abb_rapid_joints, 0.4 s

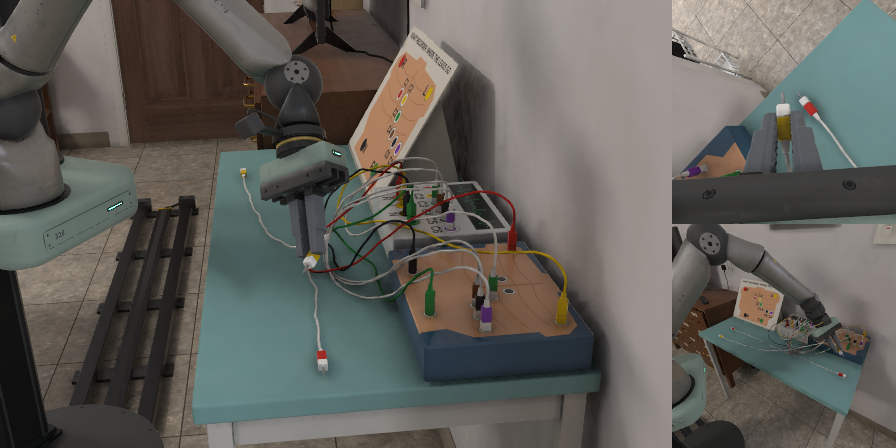R joints -2 37 -3 93 -53 38 -42, 679 -119 145, 36 -52 -77, -90 2 -43, 11. Torso joints 444. Base. Camera 1130 -918 567, -42 82 -39, 89 45 -3
MoveAbsJ [-1.8,36.6,-2.9,92.9,-52.8,38.4,-42.5], vmax, fine, tool0;
g_MoveTo 10.9;
Set_torso [444.3];
Set_base [0.0,0.0,0.0];

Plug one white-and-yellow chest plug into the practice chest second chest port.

MoveAbsJ [-3.6,42.7,-1.5,76.5,-38.9,43.3,-23.1], vmax, fine, tool0;
g_MoveTo 0.0;
Set_base [0.0,-0.1,0.0];
